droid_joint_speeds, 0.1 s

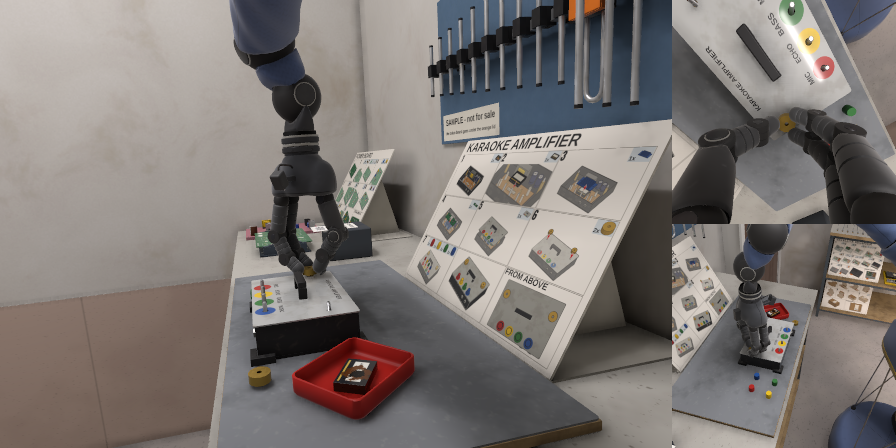R joints 124 19 -112 110 -70 27 54, 681 8 85, 0 0 -100, -57 82 0, 11, tips 0 -17 175, 15 16 178, -15 17 178. Torso joints 450. Base. Camera 419 -614 252, 45 88 -16, 88 -46 -7

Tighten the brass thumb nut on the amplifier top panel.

[-0.12, 0.04, 0.14, -0.01, -0.13, -0.04, 1.78, 1.00, 0.000, 0.000, 0.000, 0.000, 0.000, 0.000, 0.000, 0.000, 0.000, 0.008, 0.000, 0.000, 0.00]
